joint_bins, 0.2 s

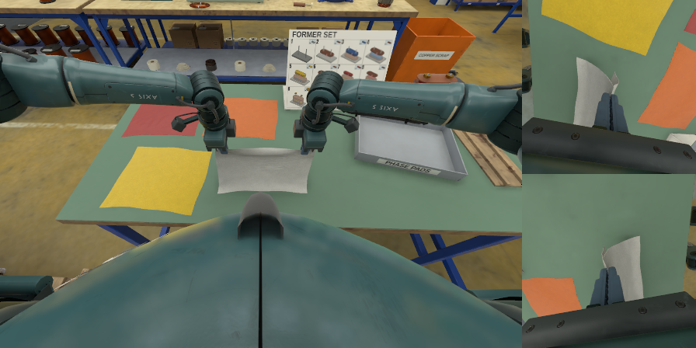R joints 82 34 -96 98 -106 77 -24, 493 -129 983, 16 0 -99, -99 1 -16, 2. L joints 93 29 -110 96 -98 67 -21, 497 108 983, 16 0 -99, 99 -1 16, 2. Torso joints 503. Base. Head 0 55. Camera 101 0 1419, 57 0 -82, 0 -100 0

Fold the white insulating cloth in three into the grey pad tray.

136 132 131 140 126 135 135 7 137 133 131 140 125 132 135 7 128 128 128 128 128 128
